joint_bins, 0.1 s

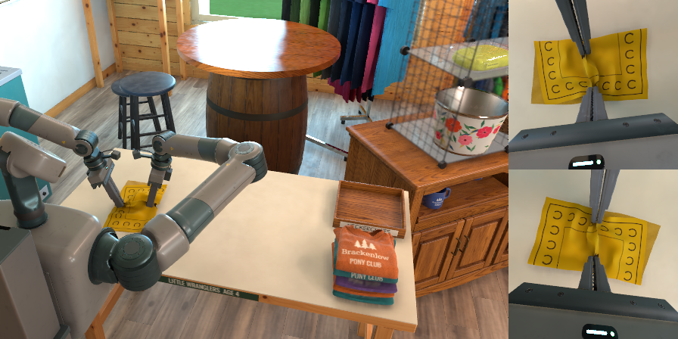R joints 102 29 -104 104 -72 65 -33, 565 -36 16, -7 28 -96, 97 23 0, 3. L joints 118 31 -122 119 -78 47 2, 535 68 17, 8 -29 -95, -97 -24 -1, 2. Torso joints 528. Base. Camera -654 -675 1045, 82 17 -55, 22 -97 2

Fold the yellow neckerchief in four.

128 128 128 128 128 128 128 12 129 127 128 129 127 128 129 25 128 128 128 128
